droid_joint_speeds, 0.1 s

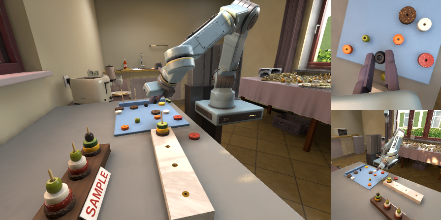R joints 22 45 -43 91 -35 71 -93, 314 -468 116, -61 -28 -74, -42 91 0, 19. Torso joints 483. Camera 903 -577 269, -92 22 -32, 24 97 -4

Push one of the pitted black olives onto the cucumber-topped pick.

[-0.09, 0.18, 0.11, -0.69, -0.13, 0.68, -0.28, 0.79, 0.000]
